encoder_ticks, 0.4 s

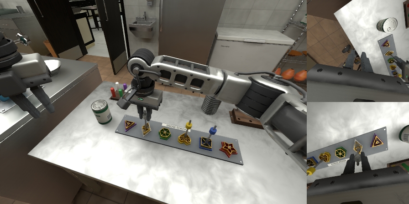R joints 79 5 -80 85 -102 98 96, 421 50 99, 0 0 -100, 31 95 0, 18. L joints 131 73 -109 127 111 -99 90, 315 285 233, 0 0 -100, 59 -81 0, 20. Torso joints 255. Base. Head 3 43. Camera 123 4 451, 73 4 -68, 5 -100 0
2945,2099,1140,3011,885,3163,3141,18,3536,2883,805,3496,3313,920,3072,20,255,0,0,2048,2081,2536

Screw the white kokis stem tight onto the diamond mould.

2944,2100,1140,3012,885,3163,3147,28,3536,2883,805,3496,3313,920,3072,20,255,0,0,2048,2081,2536
